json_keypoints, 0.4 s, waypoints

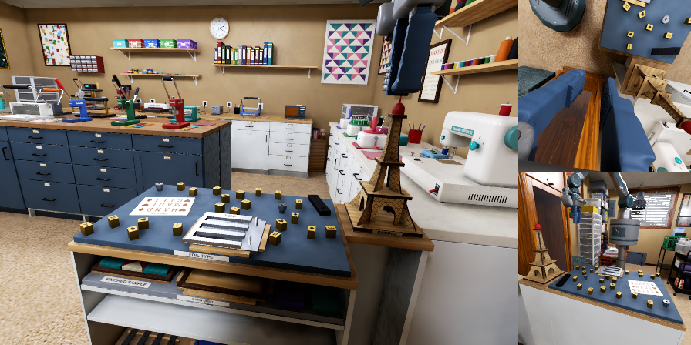R 581 -177 350, 1 0 -100, 99 16 1, 30. Base. Camera 80 -138 340, 89 35 -30, 38 -93 3
{"arm": {"points": [579.9, -177.1, 470.1, 556.1, -181.4, 350.0, 605.2, -173.4, 350.3]}, "base": [0.0, 0.0, 0.000]}

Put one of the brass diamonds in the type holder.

{"arm": {"points": [579.6, -178.0, 470.1, 555.7, -182.3, 350.0, 604.8, -174.3, 350.2]}, "base": [50.3, 86.5, -0.002]}
